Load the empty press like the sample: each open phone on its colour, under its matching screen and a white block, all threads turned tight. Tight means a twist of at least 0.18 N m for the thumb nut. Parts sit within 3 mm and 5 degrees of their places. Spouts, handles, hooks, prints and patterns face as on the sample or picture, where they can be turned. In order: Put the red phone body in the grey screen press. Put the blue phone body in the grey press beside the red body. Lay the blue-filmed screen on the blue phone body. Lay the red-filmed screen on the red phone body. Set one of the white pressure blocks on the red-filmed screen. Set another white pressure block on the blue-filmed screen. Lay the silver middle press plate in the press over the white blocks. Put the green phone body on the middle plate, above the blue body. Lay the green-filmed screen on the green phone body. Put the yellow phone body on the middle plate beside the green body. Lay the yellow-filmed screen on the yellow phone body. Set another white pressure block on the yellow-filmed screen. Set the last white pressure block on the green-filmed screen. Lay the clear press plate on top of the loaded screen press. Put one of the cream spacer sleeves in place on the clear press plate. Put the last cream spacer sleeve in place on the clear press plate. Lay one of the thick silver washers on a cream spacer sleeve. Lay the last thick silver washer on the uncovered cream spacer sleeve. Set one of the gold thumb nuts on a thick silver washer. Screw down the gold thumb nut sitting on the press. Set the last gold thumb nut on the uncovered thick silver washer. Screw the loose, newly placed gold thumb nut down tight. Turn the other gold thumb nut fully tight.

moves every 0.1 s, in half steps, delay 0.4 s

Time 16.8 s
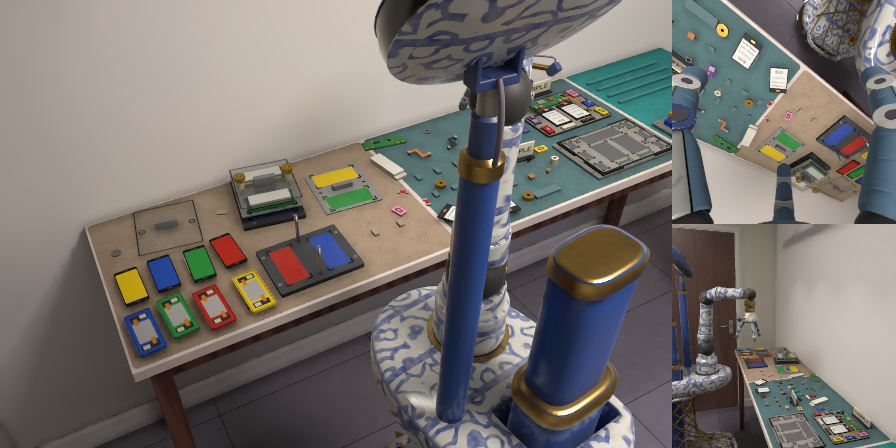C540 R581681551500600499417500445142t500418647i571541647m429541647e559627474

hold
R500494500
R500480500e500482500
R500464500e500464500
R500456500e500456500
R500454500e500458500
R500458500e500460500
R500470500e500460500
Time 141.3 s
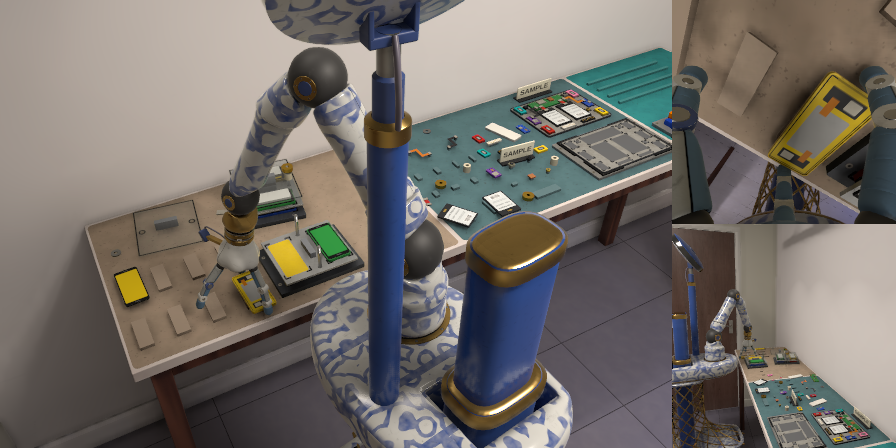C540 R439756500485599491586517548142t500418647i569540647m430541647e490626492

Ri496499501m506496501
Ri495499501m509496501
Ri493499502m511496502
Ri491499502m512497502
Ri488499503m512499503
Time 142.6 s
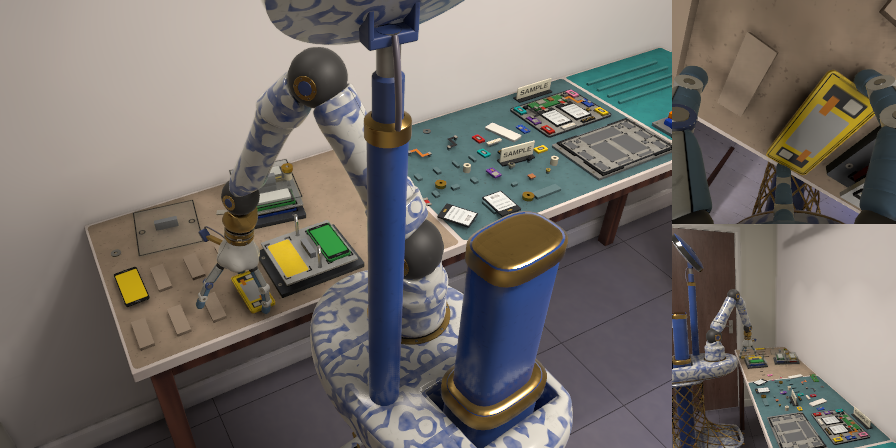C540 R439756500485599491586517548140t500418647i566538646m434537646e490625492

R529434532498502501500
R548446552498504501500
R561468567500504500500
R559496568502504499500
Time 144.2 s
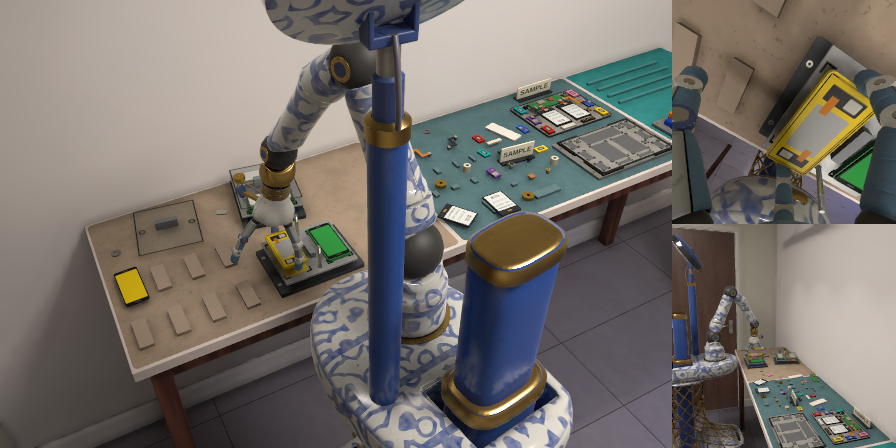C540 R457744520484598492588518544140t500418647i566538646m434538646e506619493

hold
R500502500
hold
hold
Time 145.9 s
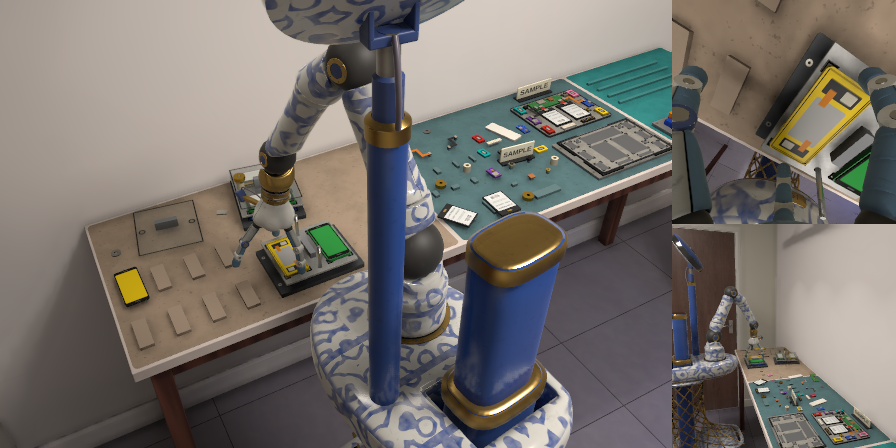C540 R457745520486599493588515545142t500418647i570540646m430540647e505619493

R488472499500486500500t500511500i489493501m510494501
R469464496502466499500t500511499i489493500m511494500
R448462496501446497500t500509499i491495499m509495499
R435468494501434497500t500507499i491495499m509495499
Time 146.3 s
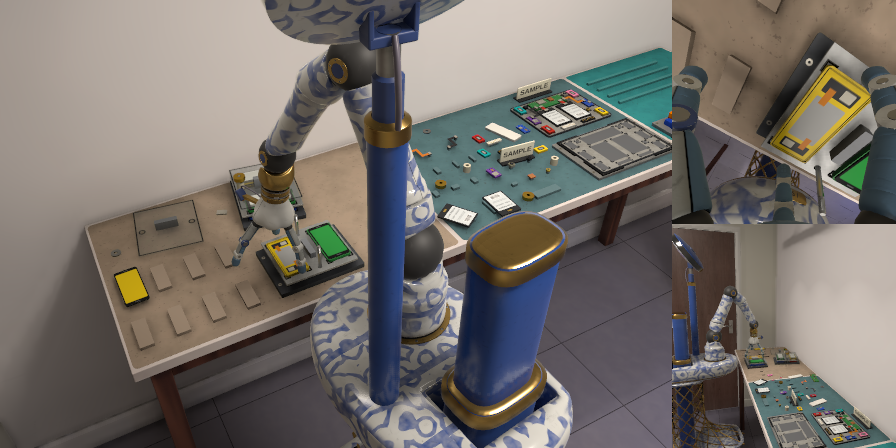C540 R457744520486599493587515547142t500419647i570541646m430540647e506619492

R430474492502428499500t500506500i490494500m510495500
R430480492504424498500t500506500i490494500m510494500
R430486492504424498500t500506500i495497500m505497500
R430490492503426501500t500508500i496498500m504498500
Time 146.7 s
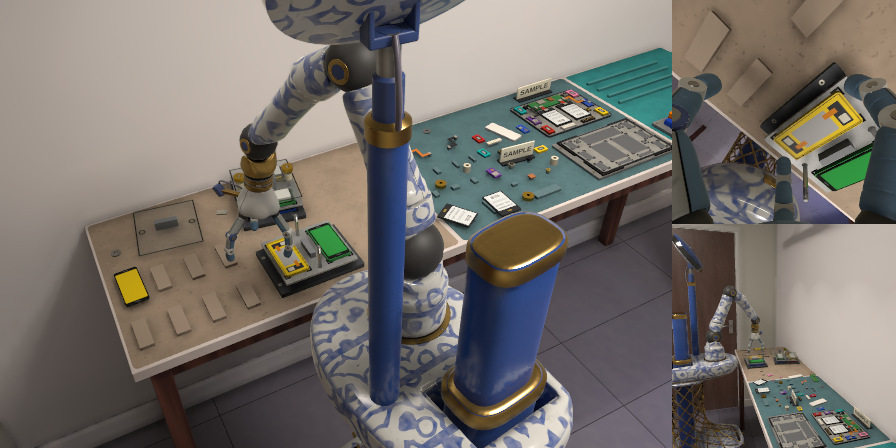C540 R447736519491599490565514575117t500432646i557533646m443533647e503620492

R430492492503424501500t500508500m502499500
R429494490503424501500t500504501i488493500m511493500
R432496491504426503500t500498500i499499500m501499500e459536524
R432500491504426503500t500502500e458538523
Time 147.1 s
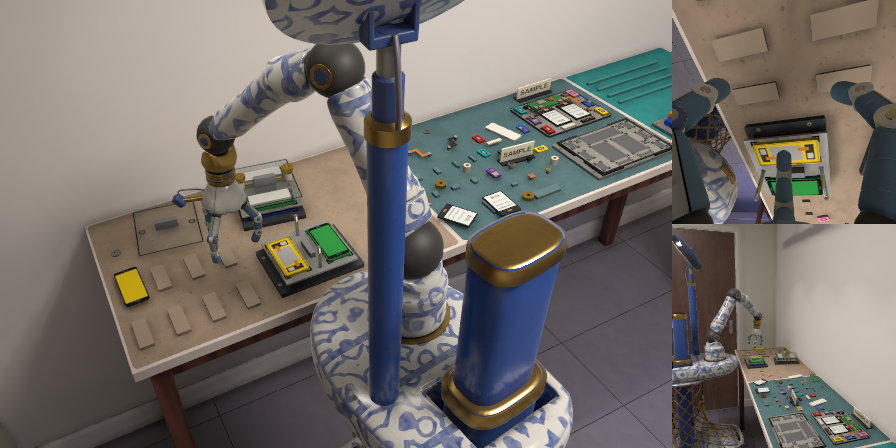C540 R432733517499599489512511599099t500440646i548528646m451528647e495625497

R432502491504428503500e455540517
R429504490505424504500
R432506491505424504500i501501500
R432508491502426504500
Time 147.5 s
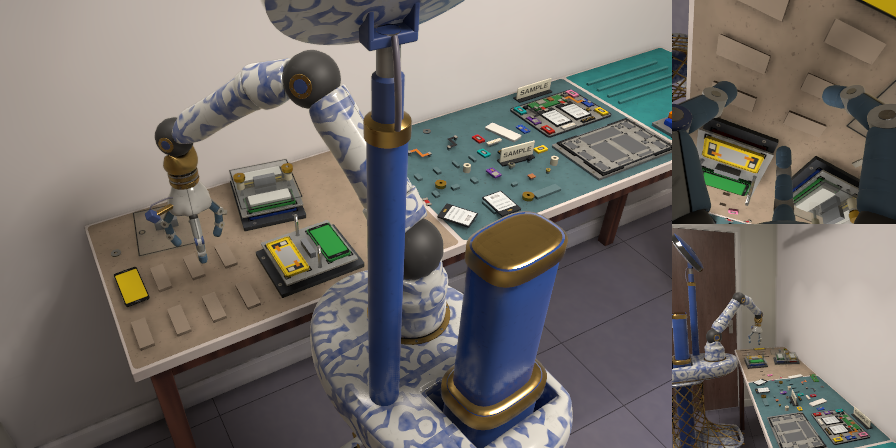C540 R416732515504600492456509589090t500443647i544525647m455525647e484633503

R432510491502426504500
R432514491503426505500
R434518490501424506500
R434526492501424506500
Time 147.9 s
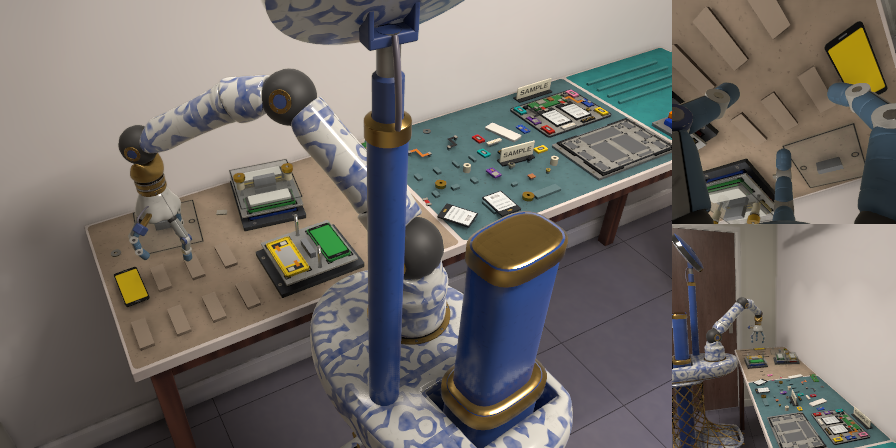C540 R401733513506600496414507550091t500446647i546527646m453527647e473644505

R433534493501426506500
R439546492500434504500
R449554493500444504500
R469550496500464504500
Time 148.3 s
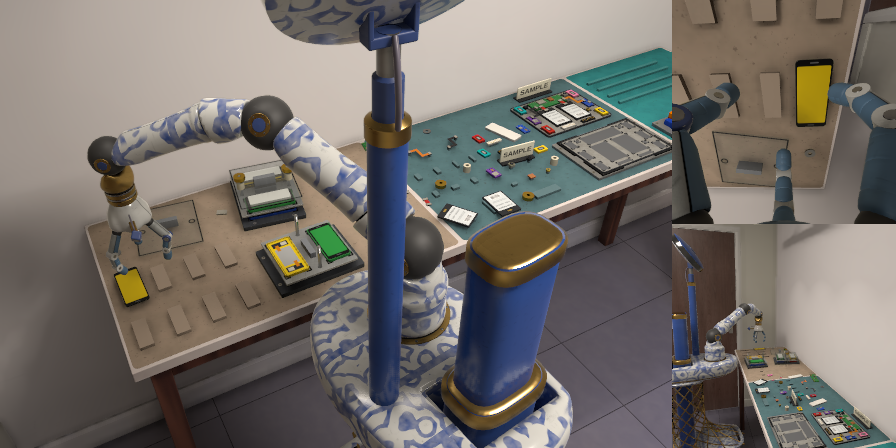C540 R386737512503600499400503494091t500446647i546527646m453527647e463657505

R486536499499484503500
R496518500
R497506499501498502500
hold
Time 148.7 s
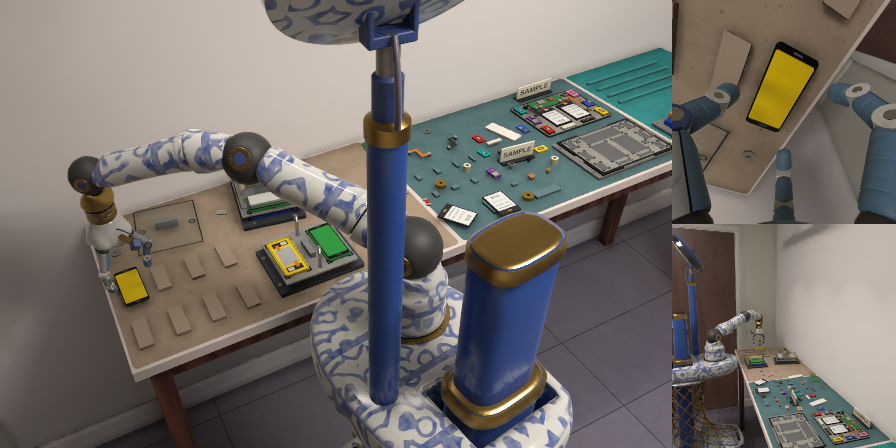C540 R375748510501600500411501455091t500446647i546527646m453527647e454672502

hold
hold
hold
R500508500500502500500
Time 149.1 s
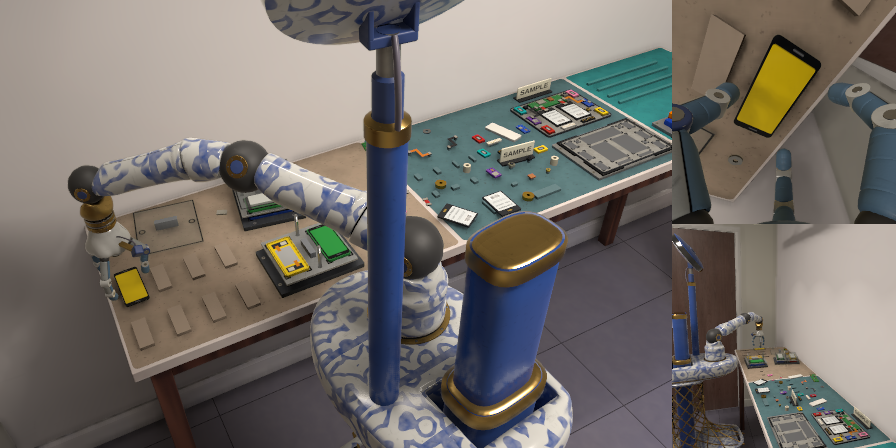C540 R374750510501600500412500452091t500446647i546527646m453527647e454674502

R500520500
R500528500
R500530500
R500524500
R500518500
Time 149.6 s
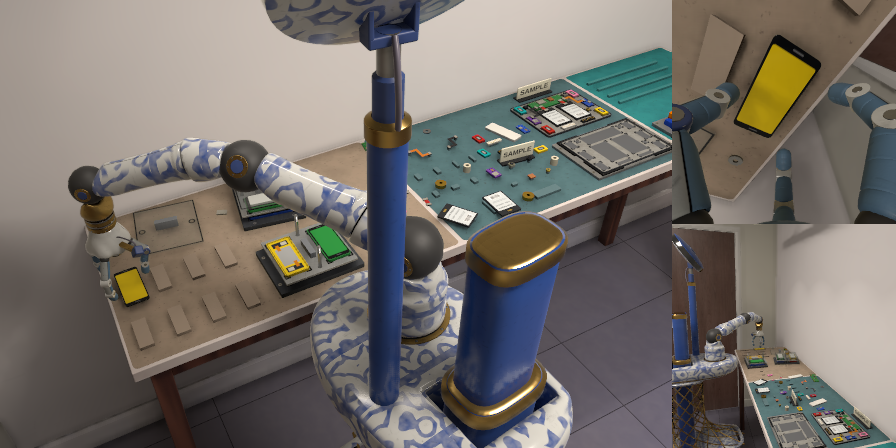C540 R374752510501600500412500453091t500446647i546527646m453527647e453675502

hold
hold
hold
hold
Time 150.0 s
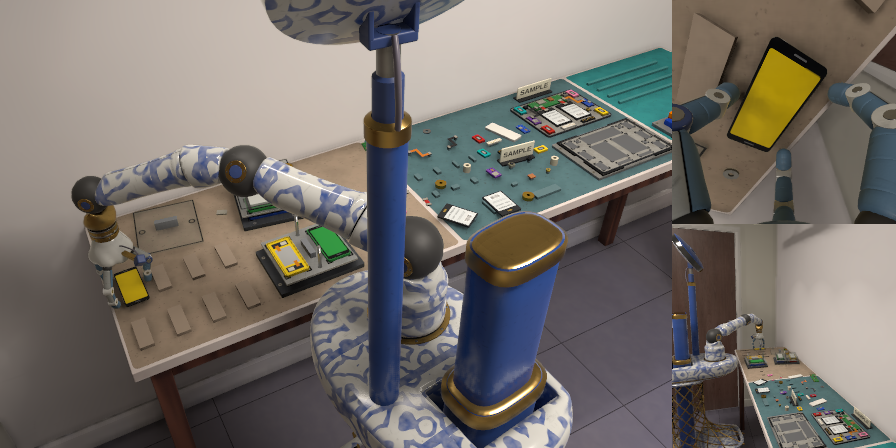C540 R374758510501600500412500453091t500446647i546527647m453527647e453677502

Rt500502500i497499500m503499500
Rt500508500i493496500m507496500
Rt500512500i490494500m510494500
Rt500512500i490494500m510494500
Rt500502500i497498500m503498500
Rt500504499i494496499m506496499
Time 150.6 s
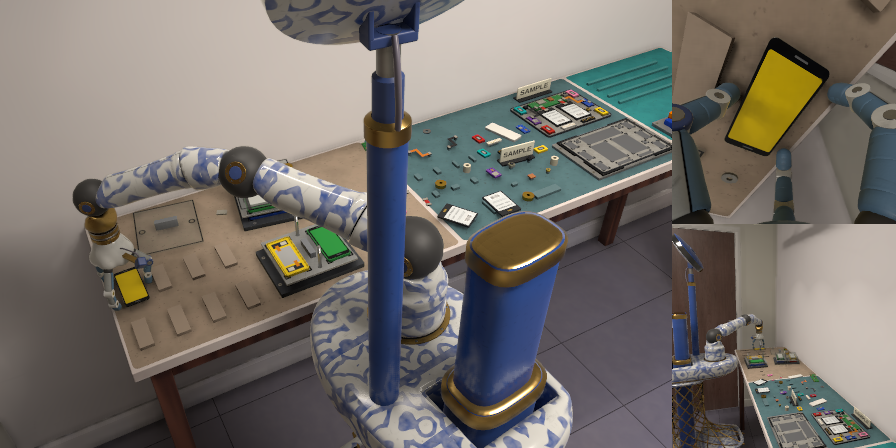C540 R374758510501600500412500453087t500448647i544526647m455526647e453677502

Rm506496499
R500494500t500507499i493495499m507495499
R502484499t500507499
R506466499t500508499
R517450502
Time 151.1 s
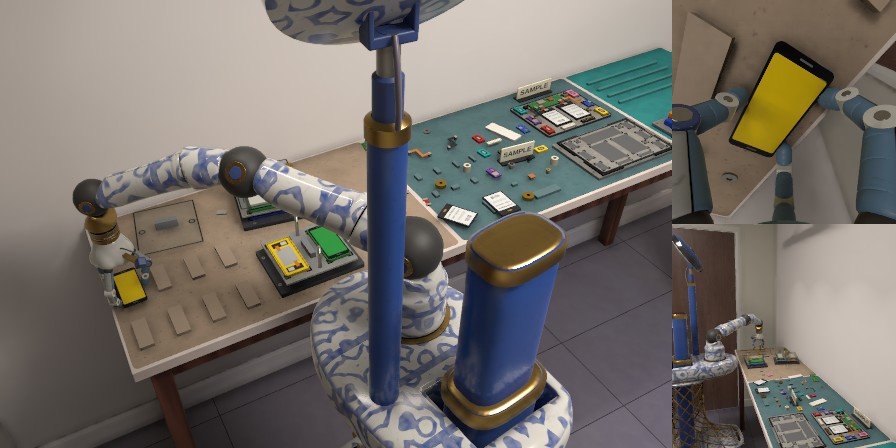C540 R374758510501600500412500453071t500455647i537522646m463522647e453677502

R545442508t500507499i495495499m505495499e541428530
R575440512e567404541
R598450514500502500500e582398538
R611464513
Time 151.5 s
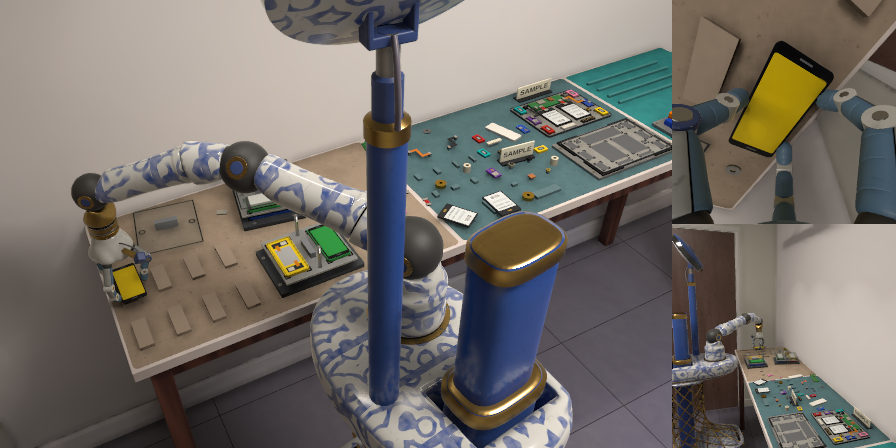C540 R376752510501600500412500453069t500456647i536521646m464522647e455672503

R617474515
R618482517
R619488518
R619492518498502496500
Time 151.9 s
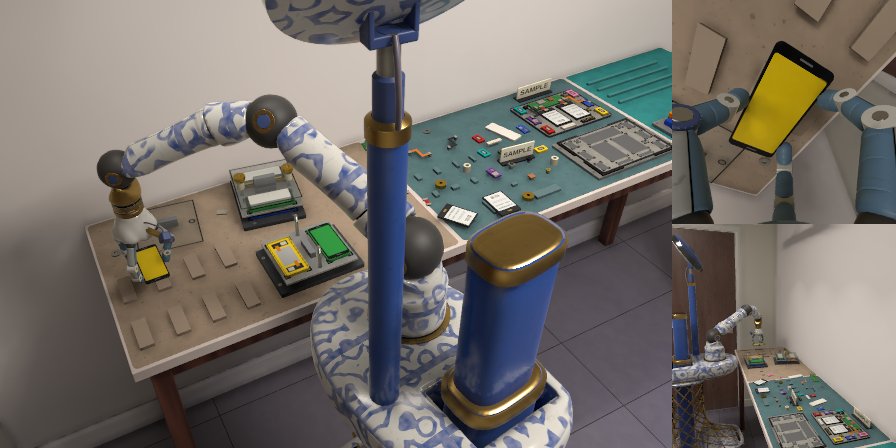C540 R396742513500600501411500454069t500456647i536521646m464521647e472650511

R619496516i496494499m504494499
R620502517
R619506518
R615508516499502498500
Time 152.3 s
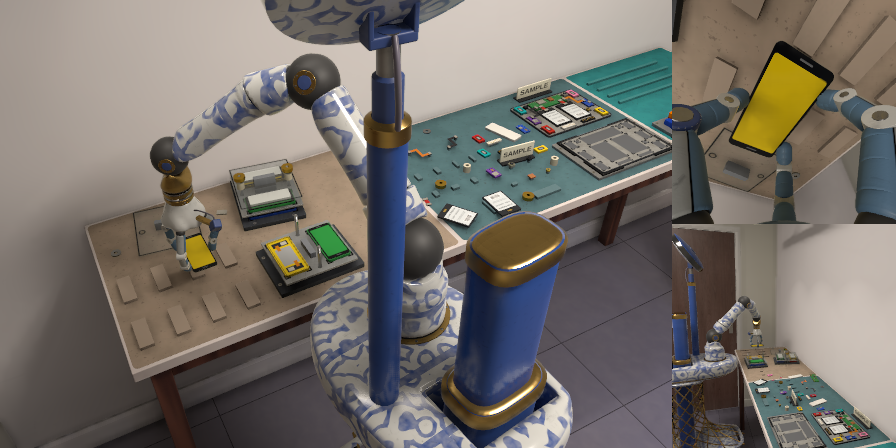C540 R421739517500600500411500454069t500456647i536521646m464521647e491635511

R608512515e561474483
R593516514
R565520511
R534518504
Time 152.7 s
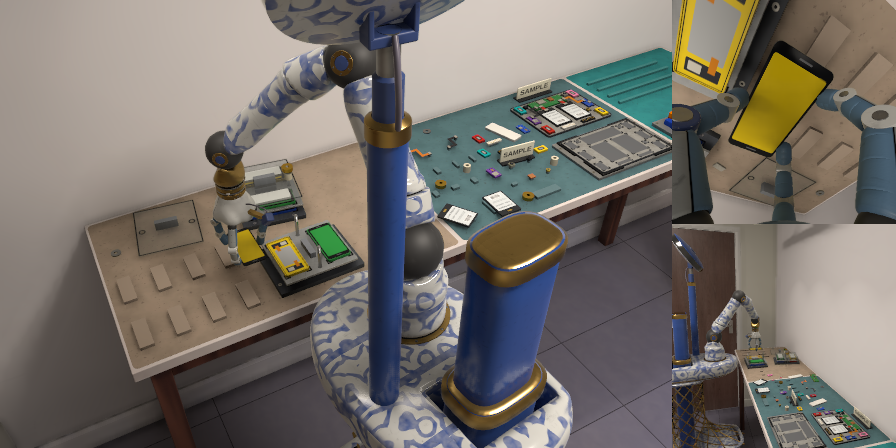C540 R448740521500600500411500455070t500456647i536521646m463521647e508625506

R514510501
hold
hold
hold
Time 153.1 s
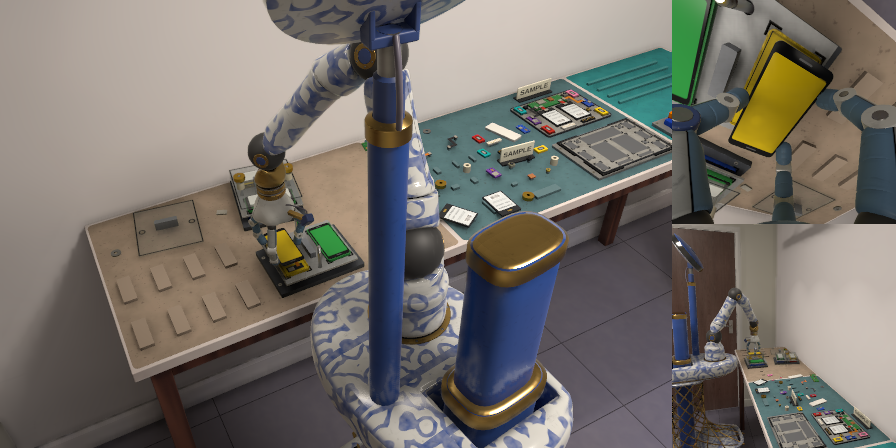C540 R462744523500600500410500456070t500455647i536521646m463521647e515622505

R496508502
R495516503
R495518503
R498516501
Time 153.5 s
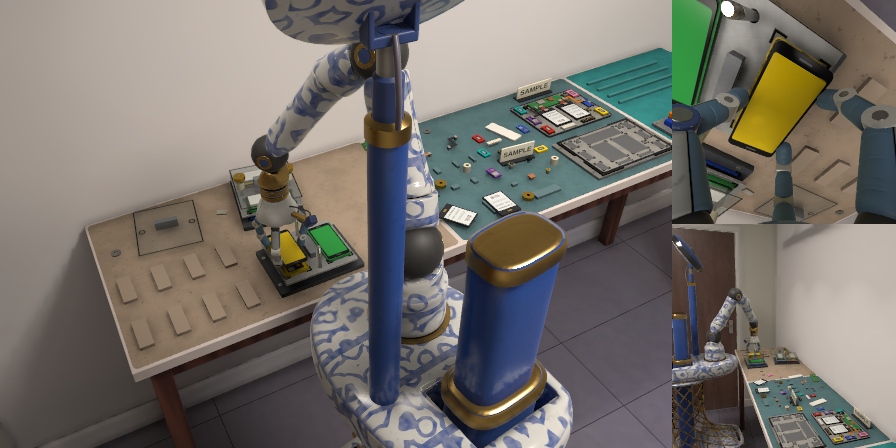C540 R463745523501600500410501456070t500455647i536521646m463521647e515622505

hold
R500502500
hold
hold
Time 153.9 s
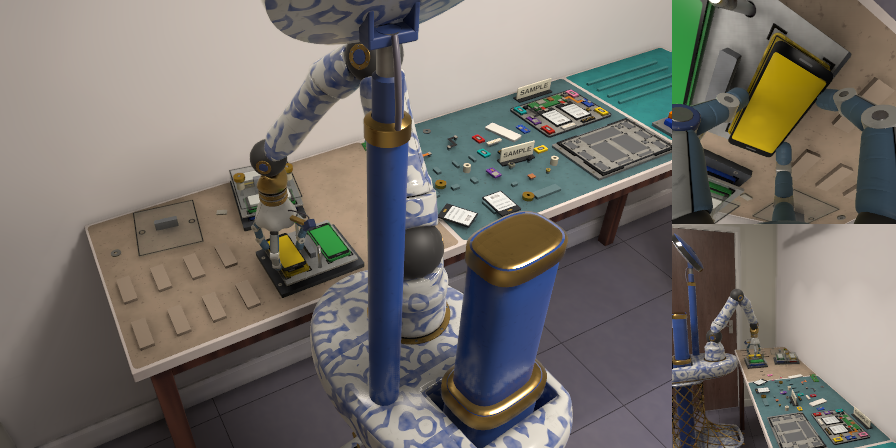C540 R462748523501600500410501455070t500455647i536521646m463521647e513624508

Rt500505499i498496499m503496499
Rt500502500i499499500m501499500
Rt500499500i501500500m499500500
Rt500499500i501501500m499501500
Rt500498500i502501500m498501500
Rt500498500i502501500m498501500
Rt500498500i502501500m498501500
Rt500499500i503502500m497502500
R500500500501500497500
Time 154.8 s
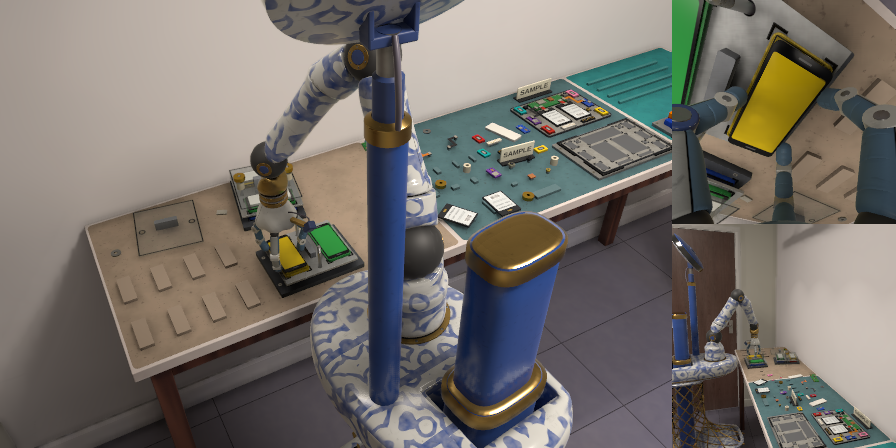C540 R462749523501600500410501456074t500453647i538522646m462522647e513625508

R499498498504502491500t500501500
R497496499508500485500
R500496500508500485500
R504498500505500488500
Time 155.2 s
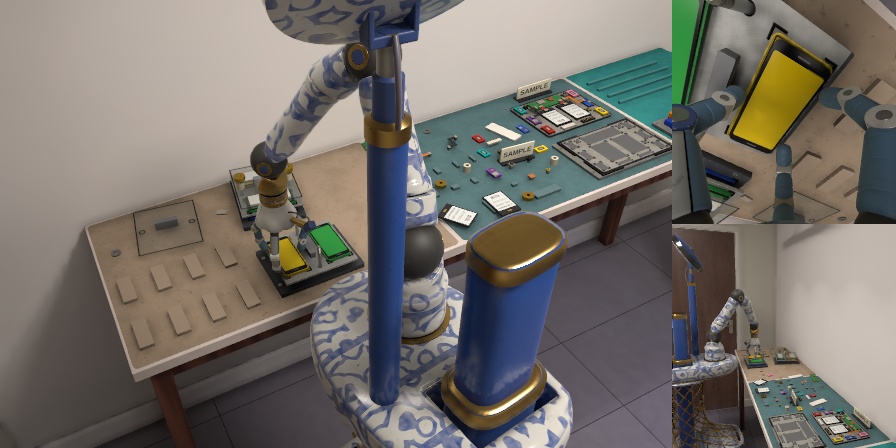C540 R462749523502600500410501456079t500452647i540523646m460523647e512625508

R509498500
R510500497
hold
hold
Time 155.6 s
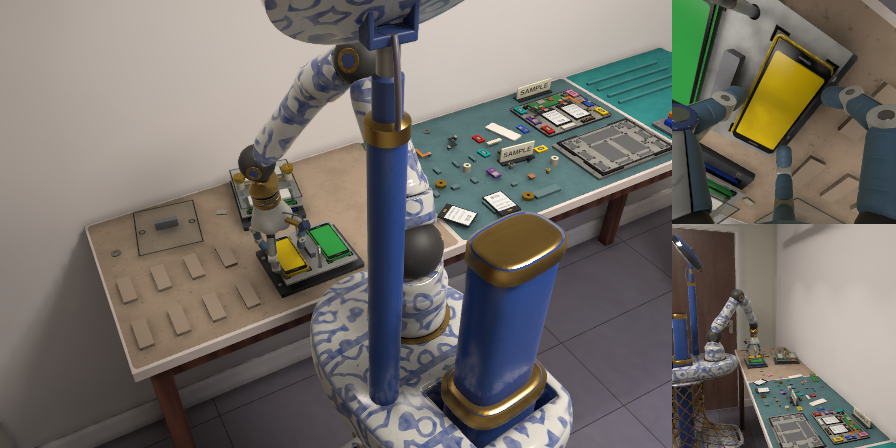C540 R463748523512599505411513456079t500452647i541524646m459524647e508625507

R497498499
R494498497
R494498497
hold
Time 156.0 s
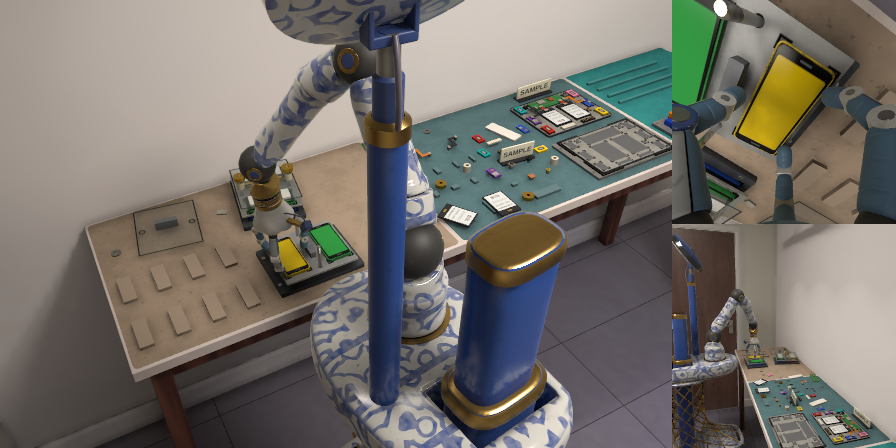C540 R464748523512599505411513456080t500452647i541524646m458525647e508625507

hold
hold
R500494500
R500488500
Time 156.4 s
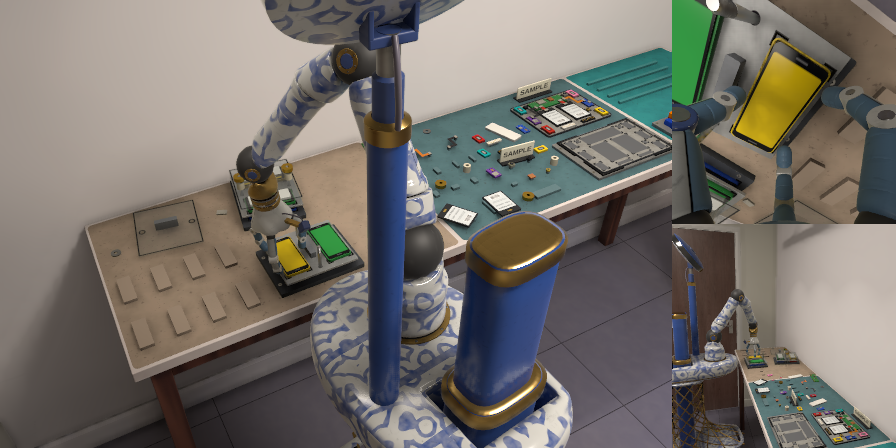C540 R463748522512599505411513456080t500452647i541524646m458524647e508625506

R500484500
R500486500
R500492500
hold
hold
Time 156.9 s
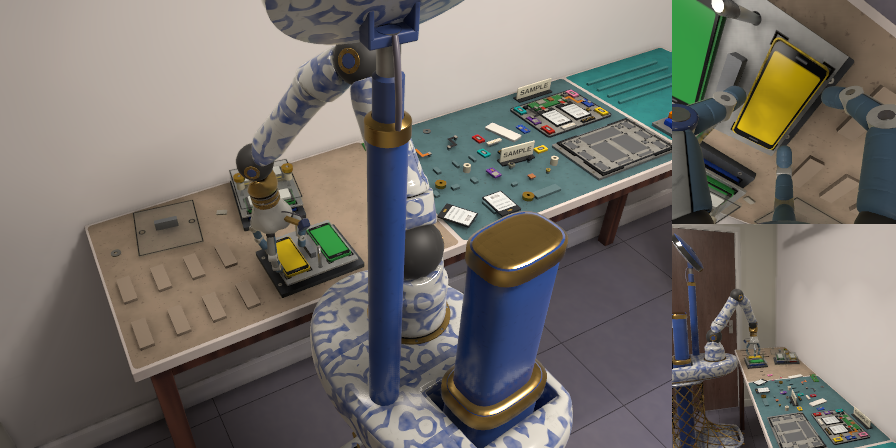C540 R463745522512599505411513456080t500452647i541524646m458524647e509624505

hold
Rt500495501i505502501m496502501
Rt500484503i514508503m486507503
Rt500475502i524514502m477513502
Rt500472499i525514499m475514499
Ri518510497m483510497
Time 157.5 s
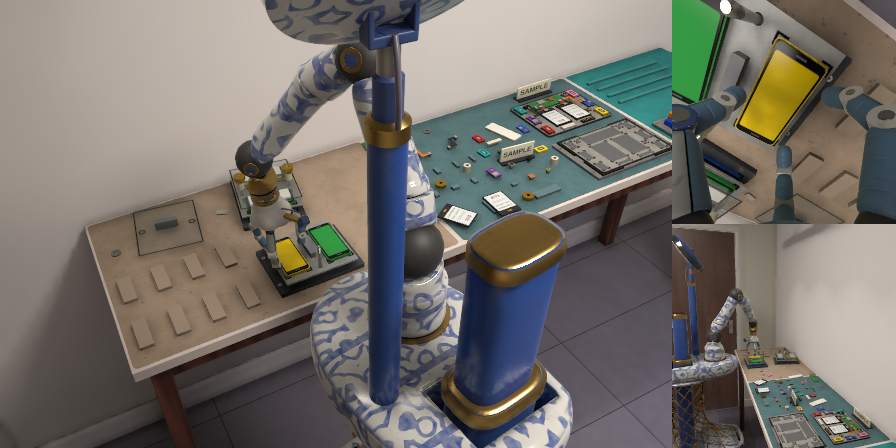C540 R463745522512599505411513456080t500452647i541524646m458524647e509623505

Rt500489497
hold
hold
hold
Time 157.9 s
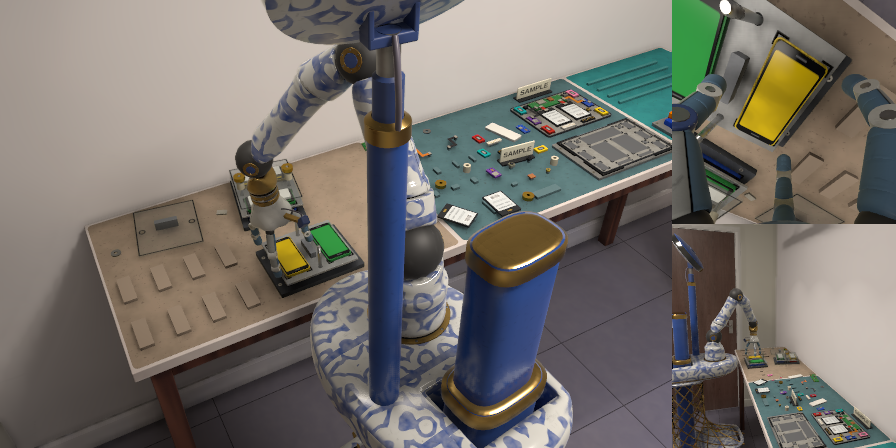C540 R463745522512599505411513456135t500425649i565538649m434538649e509623505

R500486504500504500500t500506500i497499500m502499500
R499474514500512500500t500512500i493496500m507496500
R496466539499528503500t500513500i490494500m510494500
R491464564500546504500t500510500i490494500m510495500
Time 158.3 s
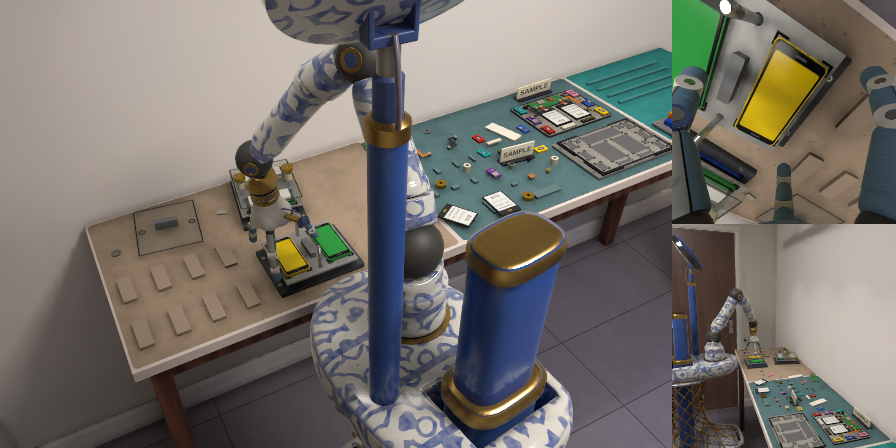C540 R463745522512599505411513456142t500418646i571541647m430540647e509623505

R490470583500560504500t500507500i490494499m509495499
R487478591499568507500t500505500i490494500m509495500
R487482595502572508500t500504500i490494500m510494500
R488486597503574505500t500505500i489494500m510494500
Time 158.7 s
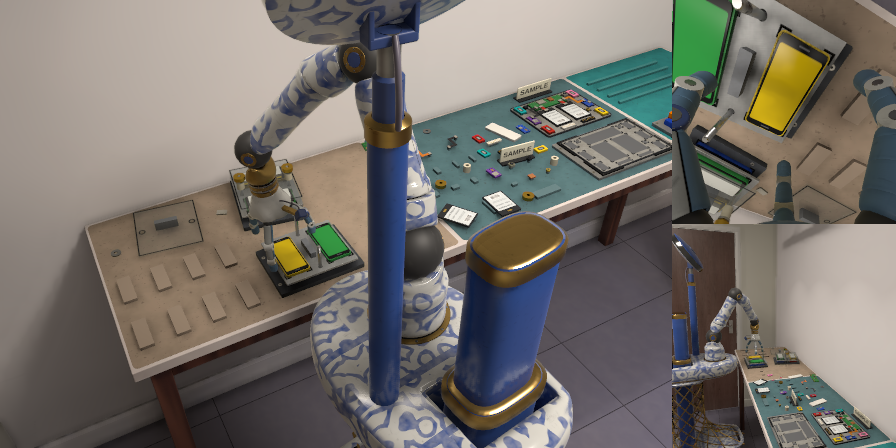C540 R462739528511599503405512471127t500430646i563536647m438536647e511623504

R488492597503574505500t500507500i490494500m510494500
R487496595504572507500t500508500i490494500m510494500
R488498588506566506500t500508500i490494497m510494498
R489502574506556503500t500508500i490494493m510494494e489528531
